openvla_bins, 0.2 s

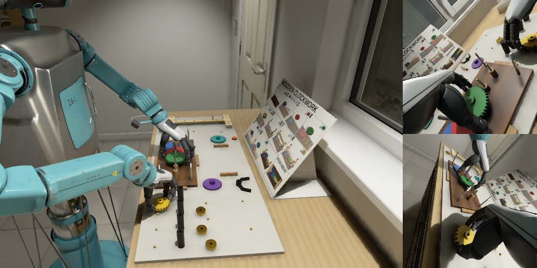R -117 196 793, 1 89 45, 59 -37 72, 44, tips 15 15 124, 25 74 125, 6 74 125. L -91 79 978, 1 89 45, -96 -12 25, 80, tips 15 1 124, 24 -94 125, 6 -94 125. Base. Camera 564, -1 -89 -45

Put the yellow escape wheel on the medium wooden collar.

128 128 128 128 128 128 78 128 128 128 128 128 128 128 128 128 128 120 126 128 128 128 213 128 128 128 128 128 128 128 128 128 128 128 128
